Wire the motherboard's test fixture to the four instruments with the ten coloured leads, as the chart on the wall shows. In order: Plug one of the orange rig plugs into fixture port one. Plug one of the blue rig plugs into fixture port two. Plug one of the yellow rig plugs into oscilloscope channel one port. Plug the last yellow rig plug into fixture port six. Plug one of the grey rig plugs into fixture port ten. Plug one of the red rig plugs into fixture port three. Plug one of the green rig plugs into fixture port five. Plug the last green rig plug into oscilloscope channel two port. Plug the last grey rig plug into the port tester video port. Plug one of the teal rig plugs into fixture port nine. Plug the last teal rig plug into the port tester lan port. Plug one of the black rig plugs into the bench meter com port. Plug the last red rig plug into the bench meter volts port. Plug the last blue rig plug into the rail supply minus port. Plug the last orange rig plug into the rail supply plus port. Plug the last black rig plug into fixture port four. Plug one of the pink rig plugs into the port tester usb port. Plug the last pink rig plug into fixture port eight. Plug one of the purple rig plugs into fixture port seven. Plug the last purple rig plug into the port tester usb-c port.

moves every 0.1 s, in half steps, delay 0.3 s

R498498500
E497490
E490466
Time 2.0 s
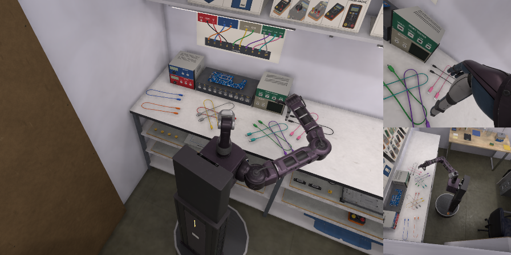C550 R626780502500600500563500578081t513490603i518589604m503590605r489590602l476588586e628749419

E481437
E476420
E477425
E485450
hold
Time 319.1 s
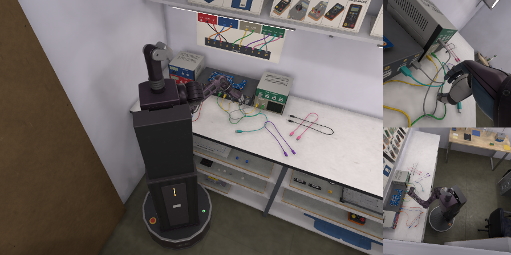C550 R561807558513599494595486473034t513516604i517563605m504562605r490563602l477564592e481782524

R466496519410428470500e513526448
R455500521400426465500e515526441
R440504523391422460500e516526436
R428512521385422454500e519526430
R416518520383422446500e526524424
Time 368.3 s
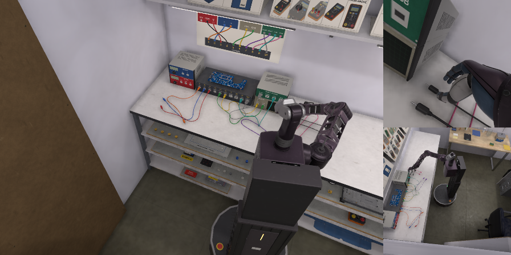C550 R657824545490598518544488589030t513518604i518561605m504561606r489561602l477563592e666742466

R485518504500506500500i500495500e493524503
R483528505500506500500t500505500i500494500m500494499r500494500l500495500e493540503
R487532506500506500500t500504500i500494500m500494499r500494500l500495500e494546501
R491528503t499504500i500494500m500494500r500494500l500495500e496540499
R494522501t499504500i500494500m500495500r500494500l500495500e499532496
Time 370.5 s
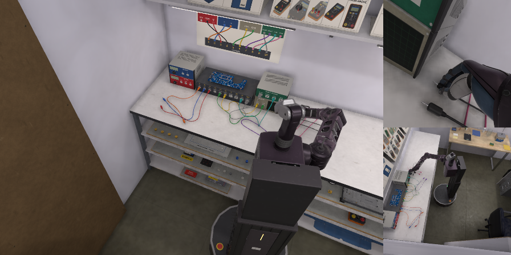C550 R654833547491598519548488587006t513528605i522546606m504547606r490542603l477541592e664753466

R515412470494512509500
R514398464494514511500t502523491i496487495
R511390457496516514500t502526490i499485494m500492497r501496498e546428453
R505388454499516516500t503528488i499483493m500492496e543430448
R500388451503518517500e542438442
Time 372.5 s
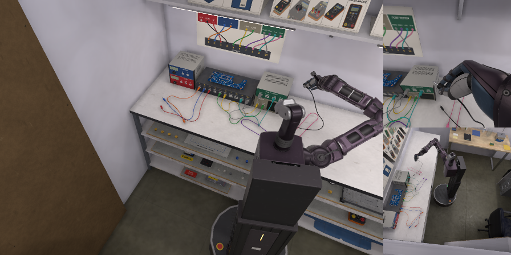C550 R640737516453578541566500575007t513527605i519546606m504546606r489541602l477540592e688715429

R454390481512484516500t502523492e485466492
R455390479510484516500i498487495
R457392479510484514500t502523491i500485494
R457392477508484513500t502526489i500483493m501492496
R455396477506484511500t502528488i498482493m501491496r501497499
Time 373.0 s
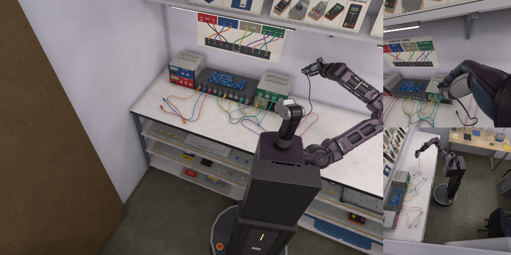C550 R630713513439568542557500582007t513528605i517547607m503546606r489541602l477540592e685708427

R450394472506482511500t502526489i495485494r501497499e470460507
R444398469505480509500t503529488e467458507
R441400464503478509500t503530487i496483493m500490495r501496498e462456508
R443412467503480505500e461458506
R448426470502482502500e463462506
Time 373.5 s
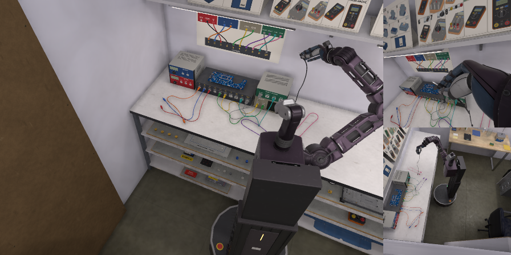C550 R618684506426557536543500590007t513527605i519546607m504547606r489541602l477540592e679700429

R457444475502486502500t503531487i494483493m501489495
R469460481500490502500t502525491i494487495m500491496r501497499
R480474487t502527490i495485494m500490496
R489488494500496500500t503530488i497483493m500489495
Rt503533486i496482492m501489495r501496498
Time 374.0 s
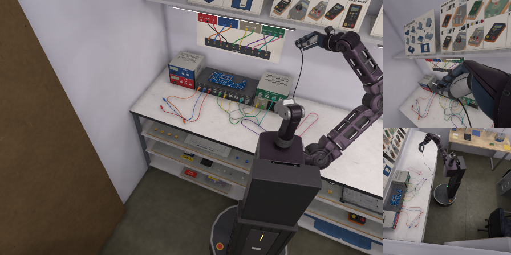C550 R606666499420554525529500596006t513527605i520545606m504546606r489541602l477540592e670690431

Rm501489495
hold
hold
hold
hold
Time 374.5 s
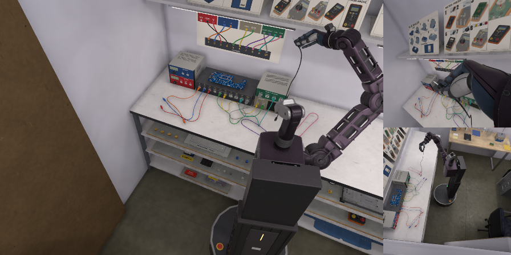C550 R604663498419554523527500596006t513527606i516546607m502545607r490539602l477540592e668688432

hold
hold
hold
hold
B501503500
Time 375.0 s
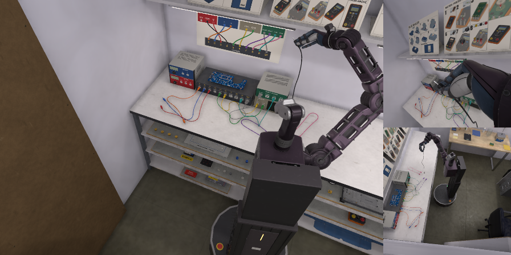C550 R604663498419554523527500596006t513528606i516547607m502545607r490539602l477540592e668688432

B503510500
B506519500
B508529500
B511538499
Rt502525491i500484494m502491496r500499500 B514546499
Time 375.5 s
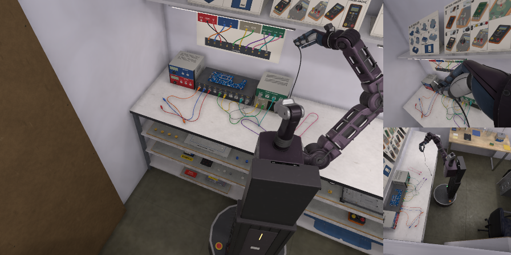C550 R604663498419554523527500596006t513528606i516547607m502545607r490539602l477540592e666688432

B516553500
Rm501491496 B517558500
B518562499
B520565499
B520567500
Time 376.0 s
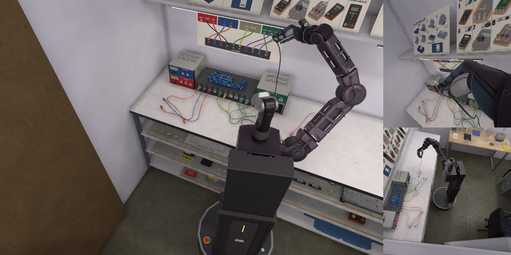C550 R580663510419554523527500596006t513527606i515547607m504545607r490539602l477540592e646688442

R498500500 B520567500
B519565499
B518562499
B517556499
B515551500
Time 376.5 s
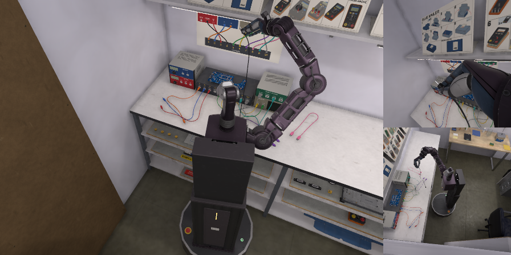C550 R548663527419554523527500596006t513527606i514547607m503545607r490538602l477540592e615688459

B513544500
B511537500
B508527499
B505517500
B502508500
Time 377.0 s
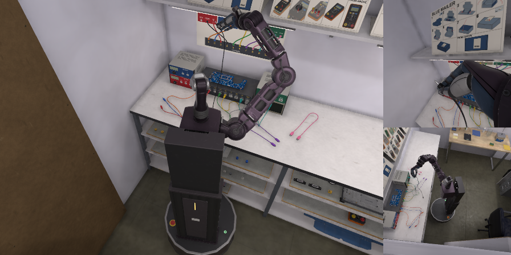C550 R522663540419554523528500596006t513527606i514547607m503545607r490538602l477540592e588688472

hold
hold
hold
hold
hold
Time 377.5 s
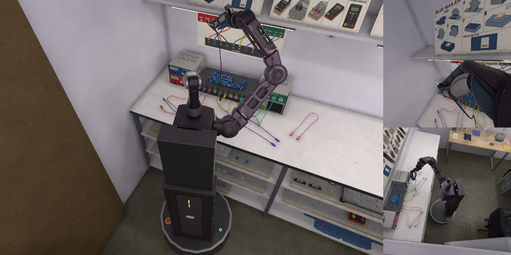C550 R517663543419554523528500596006t513527606i514547607m503545607r490538602l477540592e580688476

hold
hold
hold
hold
hold
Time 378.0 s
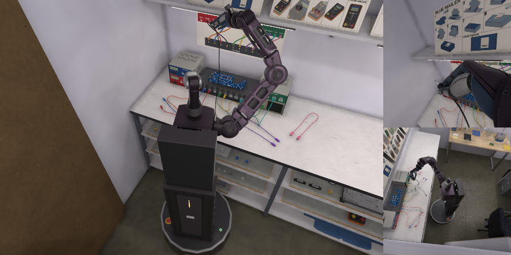C550 R517663543419554523528500596006t513527606i514547607m503545607r490538602l477540592e580688476

hold
hold
hold
hold
hold
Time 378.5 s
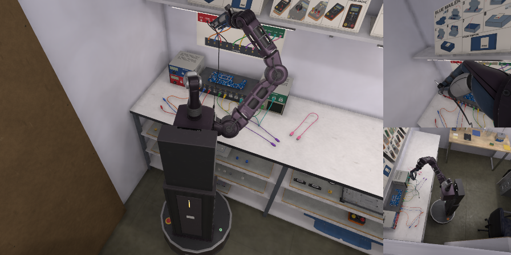C550 R517663543419554523528500596006t513527606i514547607m503545607r490538602l477540592e580688476

hold
hold
hold
hold
hold
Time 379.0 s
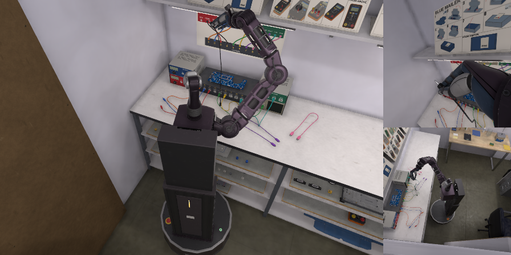C550 R517663543419554523528500596006t513527606i514547607m503545607r490538602l477540592e580688476

hold
hold
hold
hold
hold
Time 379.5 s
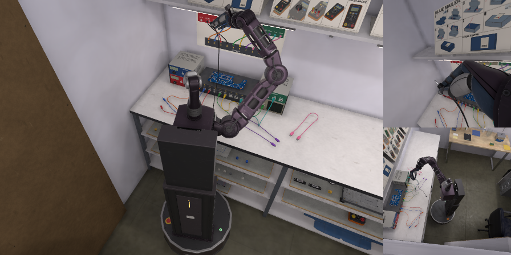C550 R517663543419554523528500596006t513527606i514547607m503545607r490538602l477540592e580688476

hold
hold
hold
hold
hold
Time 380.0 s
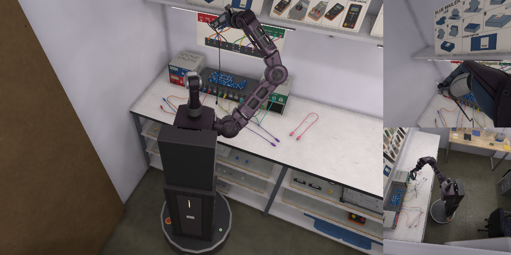C550 R517663543419554523528500596006t513527606i514547607m503545607r490538602l477540592e580688476

hold
hold
hold
hold
hold
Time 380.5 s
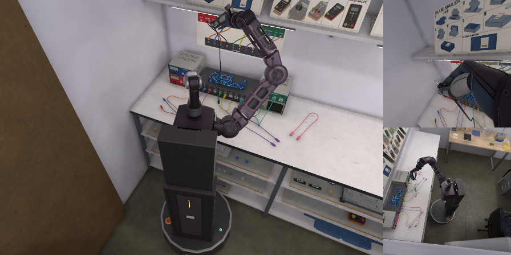C550 R517663543419554523528500596006t513527606i514547607m503545607r490538602l477540592e580688476

hold
hold
hold
hold
hold
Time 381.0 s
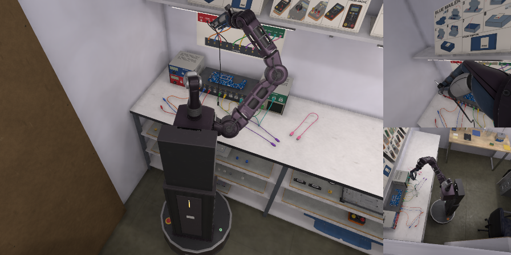C550 R517663543419554523528500596006t513527606i514547607m503545607r490538602l477540592e580688476

hold
hold
hold
hold
R498502500
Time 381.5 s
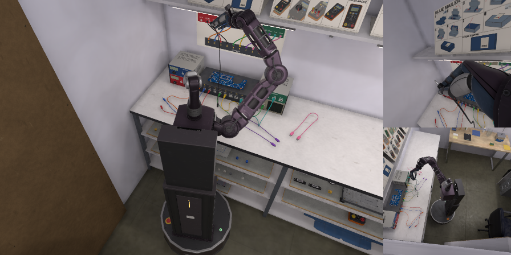C550 R517663543419554523528500596006t513527606i514547607m503545607r490538602l477540592e580688476

R498514500500502498500
R498532502500504498500
R497554506499506496500
R497570508497508495500
R497584510497512493500
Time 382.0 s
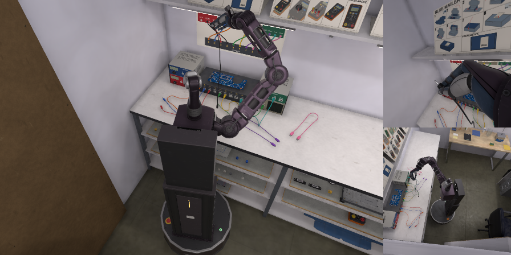C550 R517665543420555524528500596006t513527606i514547607m503545607r490538602l477540592e581689476

R494594511497514491500e524518486
R494600511496516489500
R494600511496520489500t502527490i502483494r500499499
R492600513494522487500t502529488i502482493m501491495
R492602515492524485500t502531487i501480492m501490495r500499499
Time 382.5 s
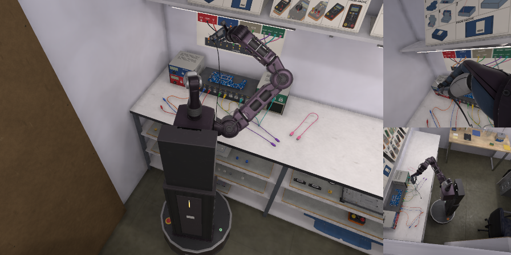C550 R517685546425559530537500593006t513527606i514547607m503545607r490538602l477540592e586693474

R492600513491526482500t502529488i500482493e484490512
R494600513489526482500t501525490i501484494m502492496e477484517
R497600510488526484500t502528489i500482493m502491496e472484524
R497600508488526484500t502531487i498481492m502490495
R501602506486526484500t502529488i497484493m502491495
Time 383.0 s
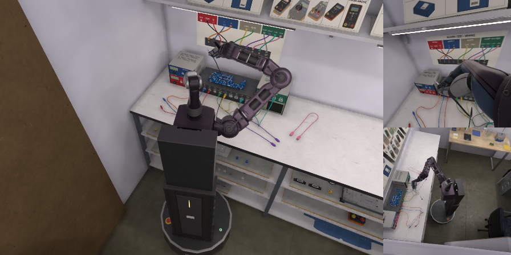C550 R517710549439569540555500584006t513527606i517547607m501544607r490537601l477540592e586694475

R501602506486524484500t502527490i499484494e458486536
R506602503484524483500e453480531
R506600499484522485500r500500501e452486537
R507586497486520488500t502530488i500482493m500490495e458494538
R506572499489516490500t502528490i500484494m499491496e457490528
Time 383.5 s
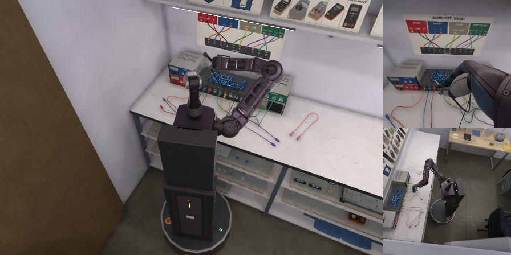C550 R518733551456579543570500572006t513527606i514547606m504545607r490537601l477540592e579691483

R504554499493512493500t501527490i499485494e465490519
R503536496495508495500r500499499
R501518496
R498506498498502498500t503529490
Rm502491496
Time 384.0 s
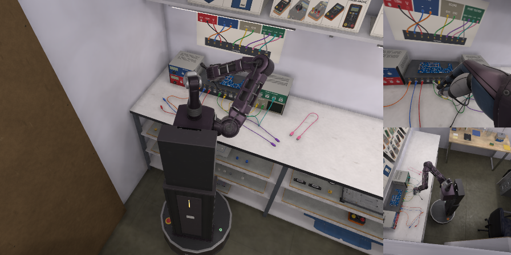C550 R520754551470587540580500560006t512525606i519544606m502544607r490538602l477540592e568688491

Ri497487495
hold
R498500500
hold
hold
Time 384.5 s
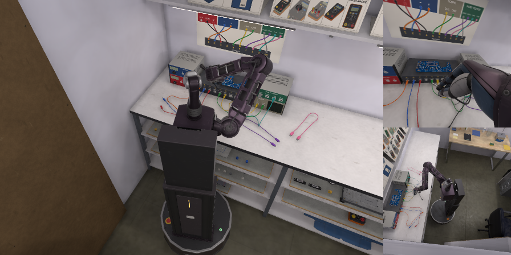C550 R520755551472588539581500559006t512524607i519542606m503544607r489538602l477540592e567688492

hold
hold
hold
hold
hold
B501504500
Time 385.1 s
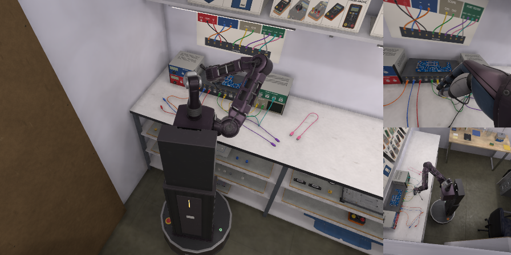C550 R520756551472588539581500559006t512524607i519543606m503544607r489538602l477540592e567688492

B503512500
B507523500
B510534500
B512544499
B514552499
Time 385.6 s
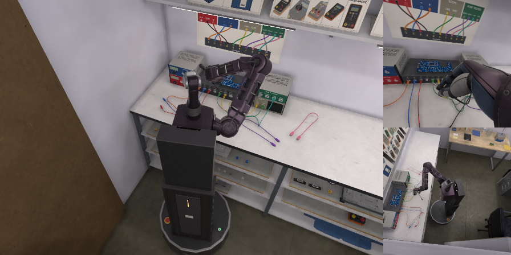C550 R518755552472588539581500559006t512524607i519543606m503544607r489538602l477540592e565688493

B516559500
B518563500
B518565499
B518564499
B517562500
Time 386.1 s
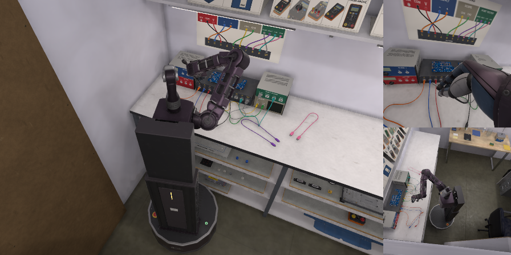C550 R493755564472588539581500559006t512524607i519543606m503544607r489538602l477540592e542688504

B516558500
B514551500
B513544499
B510535499
B506523500
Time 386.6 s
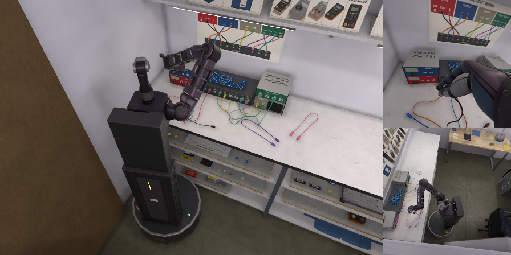C550 R463756580472588539581500558006t512525607i519543606m503544607r489538601l477540592e512688519

B503512500
hold
hold
hold
hold
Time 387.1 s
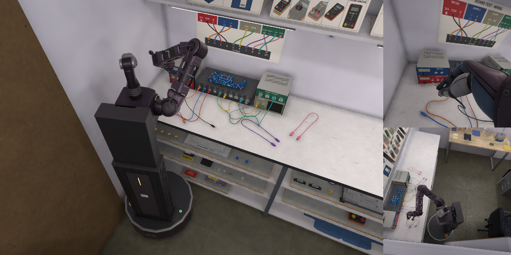C550 R450756586473588539581500558006t512525607i519543606m503544607r489538601l477540592e497688527

hold
hold
E497500
E479500
E449500
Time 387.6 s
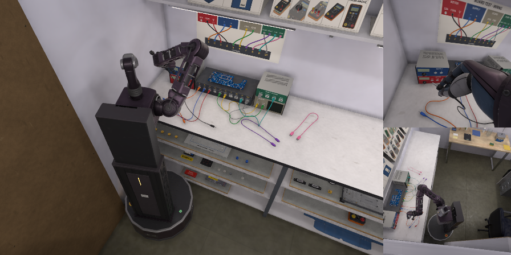C550 R451756586472588539581500558006t512525607i519543606m503544607r489538601l477540592e497688527

E414500
E385500
E367500
E362500
E372500
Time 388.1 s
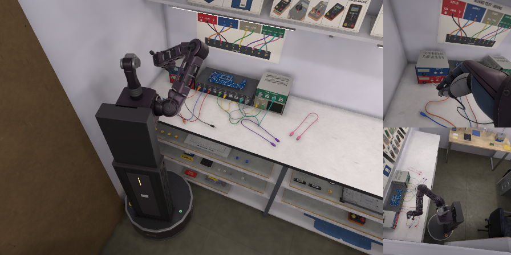C550 R451756586472588539581500558006t512525607i519543606m503544607r489538601l477540592e497688527

E395500
E429500
hold
hold
hold
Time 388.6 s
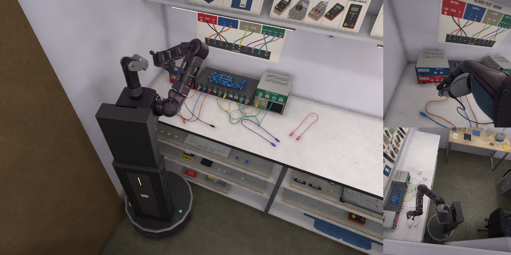C550 R451756586472588539581500558006t512525607i519543606m503544607r489538601l477540592e497688527

hold
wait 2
R500500500
R514504505
R535512512499502501500
R558524520493508505500
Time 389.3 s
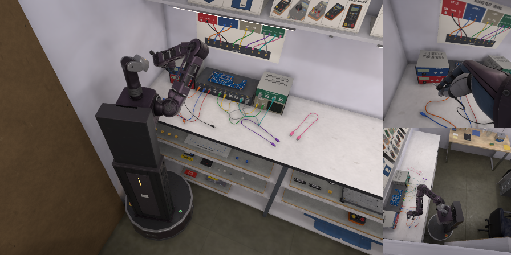C550 R451756586472588539581500558006t512525607i519543606m503544607r489538601l477540592e497688527

R574538526486516506500
R584556535480524514500e544544505
R589570539476532518500e543554512
R584584541472538526500t503531489i497486494m501490495e547578523
R574596540470544530500t504533487i497485493e538584529
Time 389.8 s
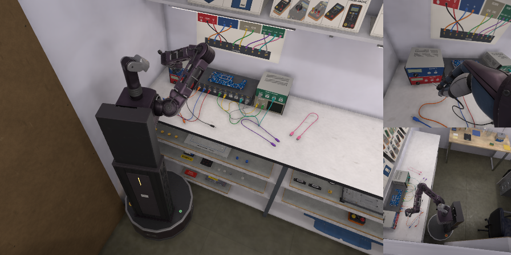C550 R463761590471589535585506552006t512525607i519543606m503544607r489538601l477540592e505694526

R557608538472548537500t504536485i497483492m500489494r501498499e533602535
R536616535475554542500t504536485i499482492
R509622529481556548500m500488494
R484622524487558550500
R460618518494554548500
